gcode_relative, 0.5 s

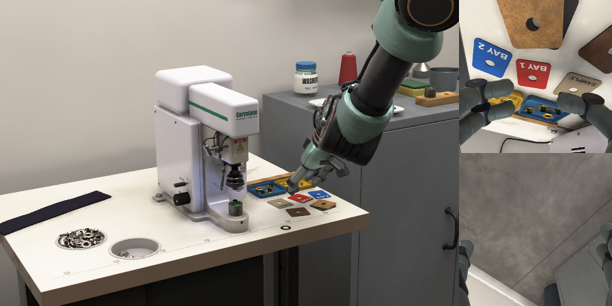R 544 -237 96, 0 0 -100, 0 100 0, 126, tips 0 -75 146, 12 74 147, -12 74 147. L 597 529 34, 33 39 -86, -87 48 -12, 39, tips 0 29 130, 12 -28 131, -12 -27 131. Camera -1071 194 646, 91 28 -30, 29 -96 -2

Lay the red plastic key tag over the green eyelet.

T2 G91 G1 X4.5 Y2.3 Z-4.5 A0.0 B0.0 C0.0 S38.9
